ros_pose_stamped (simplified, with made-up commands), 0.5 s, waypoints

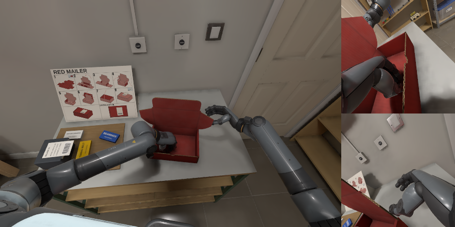R 607 -105 949, -4 94 -35, 100 4 1, 52, tips 16 13 123, 27 81 125, 6 81 125, -16 81 121. L 470 75 818, 0 0 -100, -50 86 0, 9, tips 17 -33 123, 25 -59 124, 6 -60 124, -14 -60 121. Base. Head 9 50. Camera 122 11 1516, 64 10 -76, 15 -99 0
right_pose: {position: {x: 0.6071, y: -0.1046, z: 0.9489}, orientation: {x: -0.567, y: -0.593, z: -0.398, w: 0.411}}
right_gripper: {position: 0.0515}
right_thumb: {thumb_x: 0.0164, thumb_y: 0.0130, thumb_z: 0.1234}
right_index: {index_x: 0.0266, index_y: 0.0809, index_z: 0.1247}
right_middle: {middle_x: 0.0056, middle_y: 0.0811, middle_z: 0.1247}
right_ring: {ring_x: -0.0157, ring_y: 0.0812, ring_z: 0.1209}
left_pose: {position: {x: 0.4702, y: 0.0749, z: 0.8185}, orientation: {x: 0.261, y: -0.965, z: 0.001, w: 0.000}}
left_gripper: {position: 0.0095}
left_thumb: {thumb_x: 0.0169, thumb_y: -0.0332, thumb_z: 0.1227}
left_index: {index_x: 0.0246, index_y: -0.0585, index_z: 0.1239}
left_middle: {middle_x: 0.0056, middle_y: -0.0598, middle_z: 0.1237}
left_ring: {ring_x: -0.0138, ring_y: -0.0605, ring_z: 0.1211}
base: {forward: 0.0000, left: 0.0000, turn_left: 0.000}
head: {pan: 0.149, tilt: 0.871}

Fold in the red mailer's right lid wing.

right_pose: {position: {x: 0.5754, y: -0.0876, z: 0.9516}, orientation: {x: -0.567, y: -0.592, z: -0.397, w: 0.413}}
right_gripper: {position: 0.0607}
right_thumb: {thumb_x: 0.0172, thumb_y: 0.0066, thumb_z: 0.1241}
right_index: {index_x: 0.0267, index_y: 0.0836, index_z: 0.1248}
right_middle: {middle_x: 0.0056, middle_y: 0.0844, middle_z: 0.1247}
right_ring: {ring_x: -0.0158, ring_y: 0.0846, ring_z: 0.1209}
left_pose: {position: {x: 0.4683, y: 0.0771, z: 0.8019}, orientation: {x: 0.261, y: -0.965, z: 0.001, w: 0.003}}
left_gripper: {position: 0.0000}
left_thumb: {thumb_x: 0.0182, thumb_y: -0.0423, thumb_z: 0.1207}
left_index: {index_x: 0.0242, index_y: -0.0553, index_z: 0.1233}
left_middle: {middle_x: 0.0056, middle_y: -0.0574, middle_z: 0.1233}
left_ring: {ring_x: -0.0136, ring_y: -0.0602, ring_z: 0.1211}
head: {pan: 0.147, tilt: 0.871}
